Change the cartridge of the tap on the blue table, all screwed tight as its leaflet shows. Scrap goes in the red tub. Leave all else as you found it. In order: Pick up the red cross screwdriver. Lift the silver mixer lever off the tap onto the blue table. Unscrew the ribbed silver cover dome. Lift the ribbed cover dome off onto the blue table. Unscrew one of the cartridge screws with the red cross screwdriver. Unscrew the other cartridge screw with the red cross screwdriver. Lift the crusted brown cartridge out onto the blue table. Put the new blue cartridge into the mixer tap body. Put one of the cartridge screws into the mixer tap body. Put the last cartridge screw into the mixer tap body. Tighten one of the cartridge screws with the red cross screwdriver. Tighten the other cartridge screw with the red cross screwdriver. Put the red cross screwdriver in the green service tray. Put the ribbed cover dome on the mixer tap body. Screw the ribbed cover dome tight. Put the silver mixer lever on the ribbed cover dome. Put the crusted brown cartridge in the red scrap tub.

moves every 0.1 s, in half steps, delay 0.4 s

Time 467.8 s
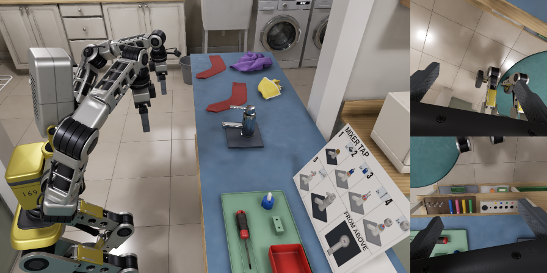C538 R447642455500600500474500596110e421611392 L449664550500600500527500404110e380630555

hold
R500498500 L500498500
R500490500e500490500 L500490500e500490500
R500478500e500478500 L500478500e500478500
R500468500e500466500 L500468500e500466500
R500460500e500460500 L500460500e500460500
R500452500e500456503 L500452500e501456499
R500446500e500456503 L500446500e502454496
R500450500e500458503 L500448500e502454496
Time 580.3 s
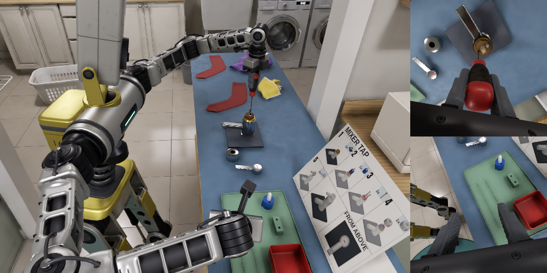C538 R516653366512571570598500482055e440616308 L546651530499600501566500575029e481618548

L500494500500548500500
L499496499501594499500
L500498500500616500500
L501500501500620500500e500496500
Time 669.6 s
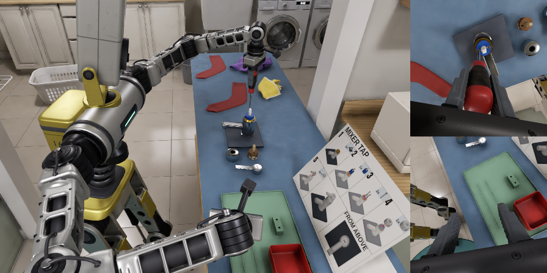C538 R517652366513571569598500482055e441616308 L546652537500600501445501417029e479618550

L500508500499624501500e499496501
L500508500497624500500e497498503
L500508500499624501500
L501508499500624500500
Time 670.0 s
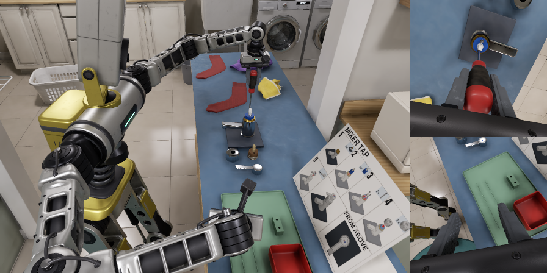C538 R517652366513571570598500482055e441616308 L546652537500600501400500502029e479619550

L500508500500616500500
L500508500499574501500
L501508501497530500500
hold
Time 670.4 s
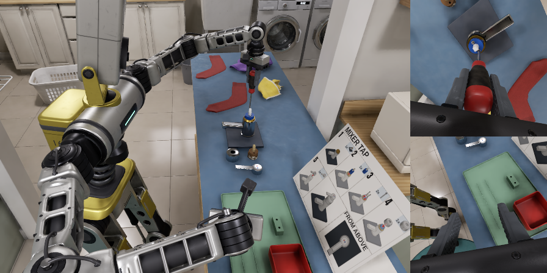C538 R517652366513571570598500482055e441616308 L546652537500600500430500571029e479618550

hold
L501500499
L501496499500492500500
L501494499500452500500
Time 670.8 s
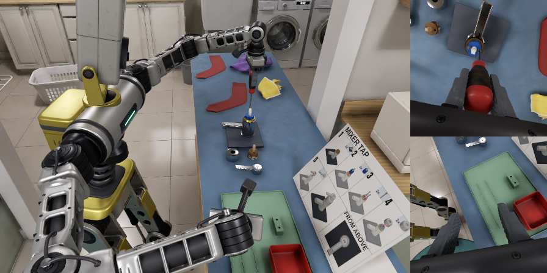C538 R517652366513571569598500482055e441616308 L546652537500600500488500599029e479618550

L500494500499408499500
L500498500499384499500e500494500
L500500500499378501500
L500500500499378501500
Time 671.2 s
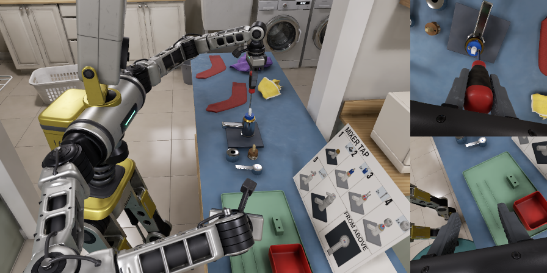C538 R517652366512571569598500482055e441616308 L546652537500600500487500599029e479618550

L499500499500380500500
L499500501500380500500
L500500500499378501500e500496500
L500500500499378501500
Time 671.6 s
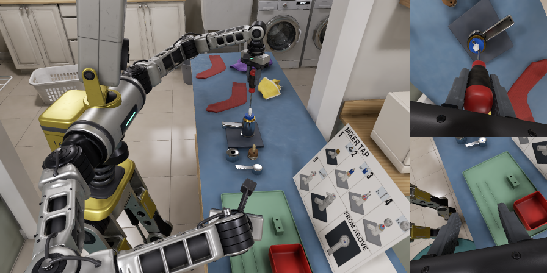C538 R517653366512571569598500482055e441617308 L547651537500600500422501562029e479618550

L500500500499378501500
L500500500500378503500
L500500500501378501500
L500500500500380500500e500496500
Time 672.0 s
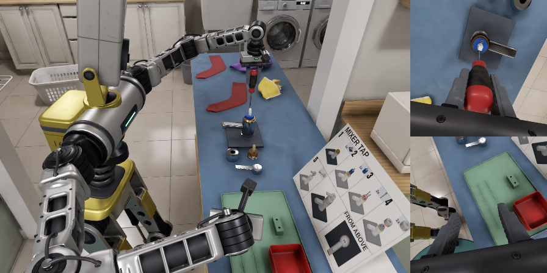C538 R517652366513571569598500482055e441616308 L546651537501600500401501490029e479618550

L500500500500380500500
L500500500499378499500
L500500500500378500500
L500500500499378499500
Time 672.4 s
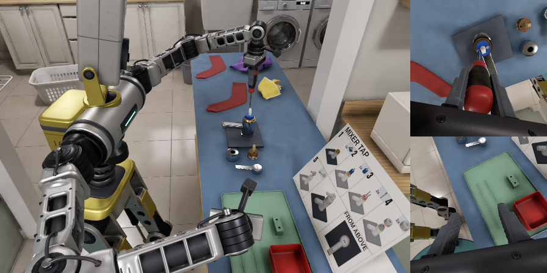C538 R517652366512571569598500482055e441616308 L546651537500600500455500411029e479619549

L500500500500378500500e500496500
L500500500500378500500
L501498499499378499500
L500500500499380499500
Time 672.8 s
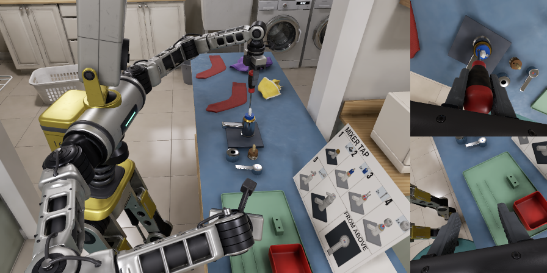C538 R517652366513571569598500482055e441616308 L546651537500600500541500409029e479618550

L500500500500388500500
L500506500500428500500
L500510500500480500500
L500508500499544499500e497496503
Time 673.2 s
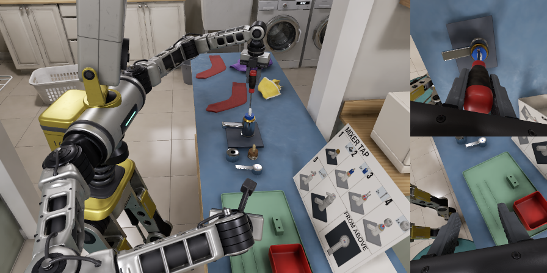C538 R517652366513571569598500482055e441616308 L546651537500600500593500464029e479618550

L503508500499594499500e497496503
L503506500500618500500e500498500
L501506499500624500500
L501506499499624499500
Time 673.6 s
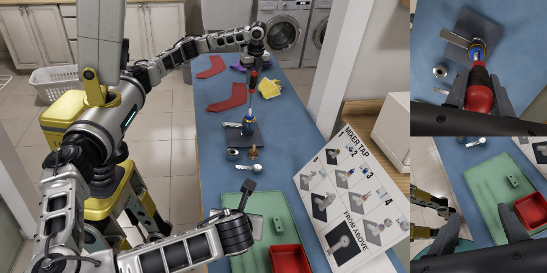C538 R517652366513571569598500482055e441616308 L546652537500600501596500527029e479619550

L501506499499624499500
L503506500499624499500
L503506500499624499500e497496503
L501506499499624499500
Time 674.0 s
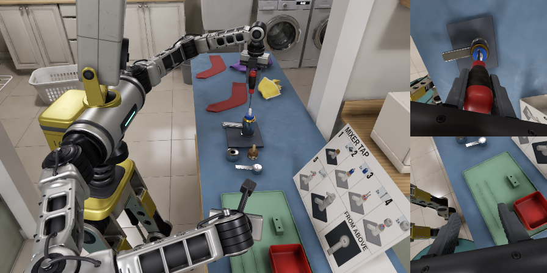C538 R517653366512571569598500482055e441616308 L546652537500600501588501453029e479618550

L501506499499624499500
L501506499500624500500
L503506497500624500500
L501506499499624501500
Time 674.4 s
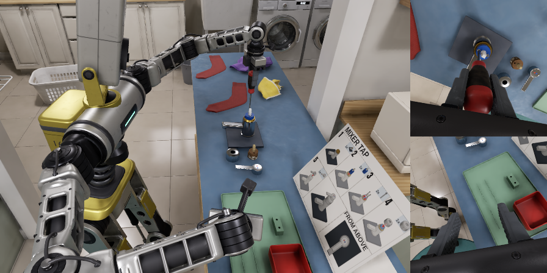C538 R517652366513571570598500482055e441616308 L546652537500600501529501404029e479619550

L501506499497624500500e500496500
L501506499497624500500
L501506499499622499500
L501506499500622500500
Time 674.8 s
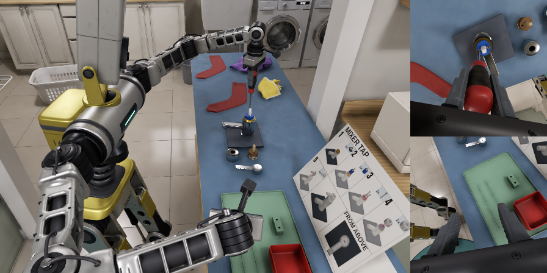C538 R517652366513571569598500482055e441616308 L546652537500600501435501424029e479619550

L501506499500624500500
L501506499499624501500
L500506500497624500500e499496501
L500506500499624499500
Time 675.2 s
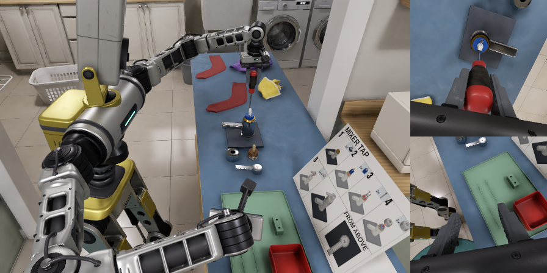C538 R517652366513571569598500482055e441616308 L546652537500600500400500491029e479618550

L500506500499616499500
L501506499500574500500
L501506499500530500500
hold
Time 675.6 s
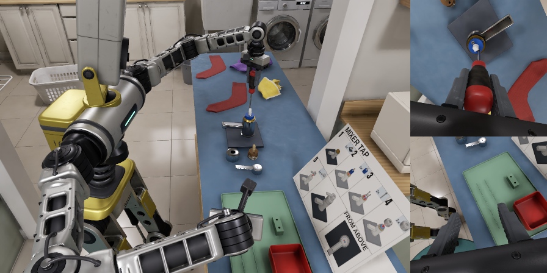C538 R517652366513571569598500482055e441616308 L546652537500600501430500571029e479618550

hold
L500500500
L501496499499492501500
L501494499499452501500
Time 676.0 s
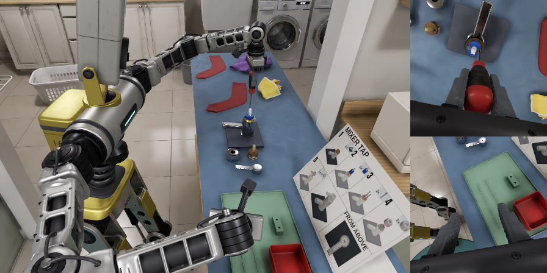C538 R517652366513571569598500482055e441616308 L546652537500600501488499599029e479618550

L500496500500408500500
L500498500500384500500e497496500
L500500500500378500500
L500498500500378500500
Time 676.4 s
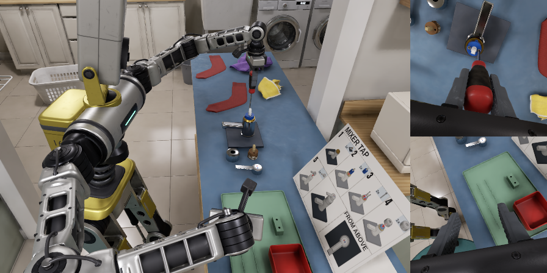C538 R517652366512571569598500482055e441616308 L546652537500600500482500598029e479618550

L500500500500380500500
L500500500500380500500
L500500500499378501500e500498500
L500500500499378501500
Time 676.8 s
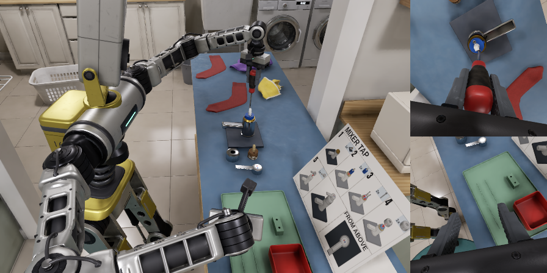C538 R517652366512571569598500482055e441617308 L546651537500600500415500553029e479618550

L500500500500378500500
L500500500500378500500
L500500500500378500500e500496500
L500500500499378501500
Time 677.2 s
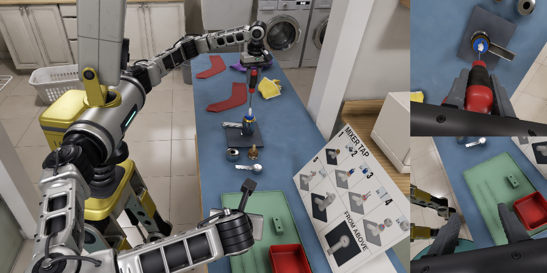C538 R517652366513571569598500482055e441616308 L547651537500600500405500468029e479618550

L500500500500380500500
L500500500500380500500
L500500500500378500500
L500500500499378499500e499496501
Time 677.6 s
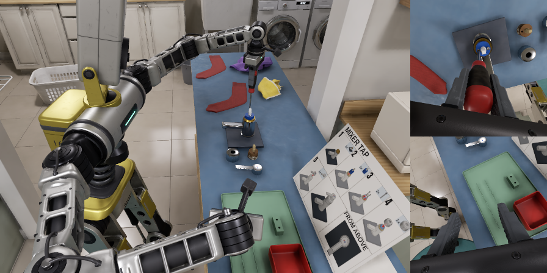C538 R517652366512571569598500482055e441616308 L546651537500600500466500406029e479618550

L500500500499378499500
L500498500499378499500
L500500500500380500500
L500500500500380500500
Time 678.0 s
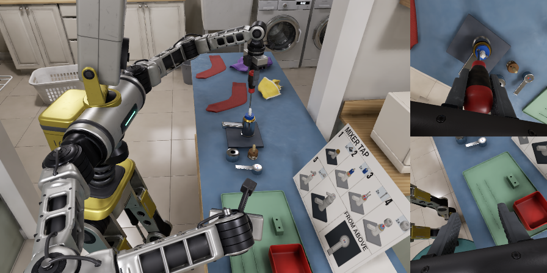C538 R517652366513571569598500482055e441616308 L546651537500600500551500414029e479619549

L500500500500386500500e500496500
L500506500500426500500
L500510500500480500500
L501508499499540499500
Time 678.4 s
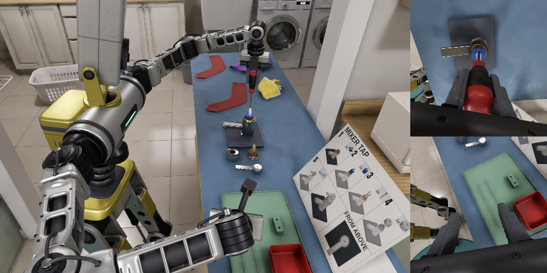C538 R517652366513571569598500482055e441616308 L546651537500600500597500475029e479619550

L503508500499586499500
L503506500499606499500
L501506499500610500500
L501506499500612500500
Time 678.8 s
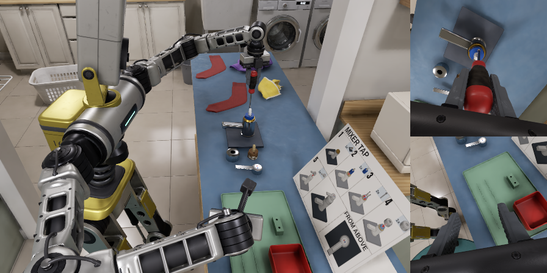C538 R517652366513571570598500482055e441616308 L546652537500600501597500523029e479618550

L501506499499612499500e499496501
L501506499499612499500
L501506499499612499500
L503506500497612500500
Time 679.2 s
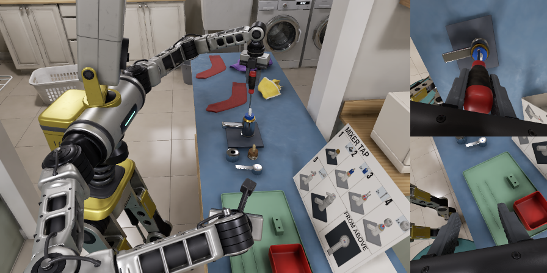C538 R517652366513571569598500482055e441616308 L546652537500600501587501451029e479619550

L503506500497610500500
L501506499499610499500
L500506497499612499500e497496503
L501506499499612499500
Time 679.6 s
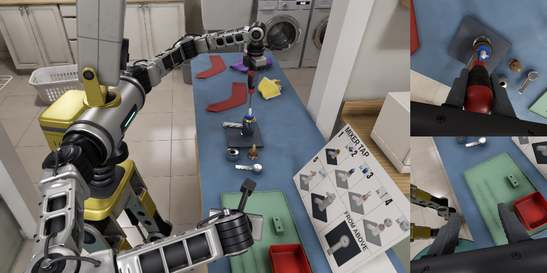C538 R517652366513571569598500482055e441616308 L546652537500600501525501403029e479619550

L501506499497604500500
L501506499499568501500
hold
hold
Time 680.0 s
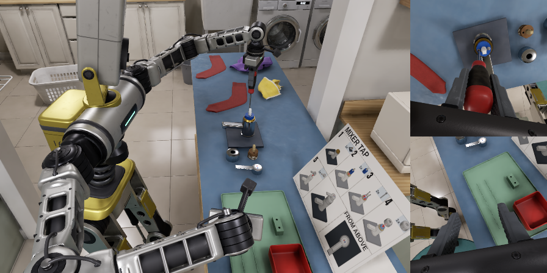C538 R517652366513571570598500482055e441616308 L546652537500600501449501414029e479619550

L501506499497502500500
hold
hold
L500506497499544499500
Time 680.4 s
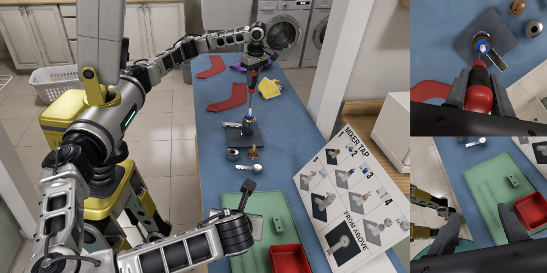C538 R517652366513571569598500482055e441616308 L546652537500600501420500440029e479618550

L500506497499588499500
L501506499497606500500
L501506499499608501500e497496500
L501506499499608501500
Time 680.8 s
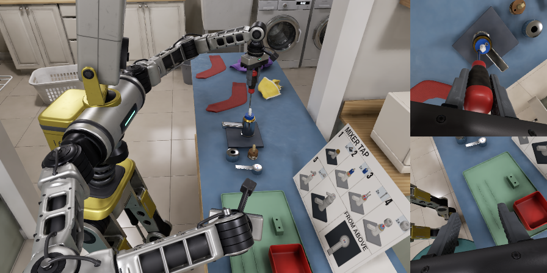C538 R517652366513571569598500482055e441616308 L546652537500600501418500443029e479618550

L500506497497600500500
L499506499497566500500
hold
hold
